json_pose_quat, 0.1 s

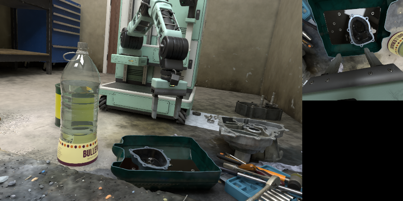R 776 223 190, 0 0 -100, 52 -85 0, 70. Camera 1475 327 390, -95 -22 -22, -24 96 11
{"arm": {"position": [0.776, 0.223, 0.190], "rotation": [0.000, -0.962, -0.273, 0.001], "gripper": 0.070}}

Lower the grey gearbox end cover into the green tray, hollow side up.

{"done": true}
